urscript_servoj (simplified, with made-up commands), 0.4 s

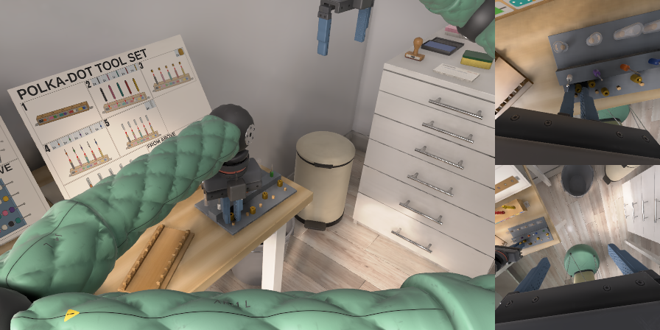R joints 93 34 -63 113 -75 116 -97, 636 -80 308, 0 0 -100, 0 -100 0, 110. L joints 98 58 -101 126 90 -83 47, 617 235 21, 0 -1 -100, -36 -93 0, 12. Torso joints 443. Camera 108 635 620, 61 -53 -59, -65 -76 1
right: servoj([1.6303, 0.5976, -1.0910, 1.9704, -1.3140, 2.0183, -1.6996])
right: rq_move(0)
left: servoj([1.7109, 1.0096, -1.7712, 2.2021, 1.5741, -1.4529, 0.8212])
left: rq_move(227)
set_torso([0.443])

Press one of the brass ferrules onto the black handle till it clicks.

left: servoj([1.7304, 1.0122, -1.7511, 2.2049, 1.6036, -1.4767, 0.8199])
left: rq_move(255)
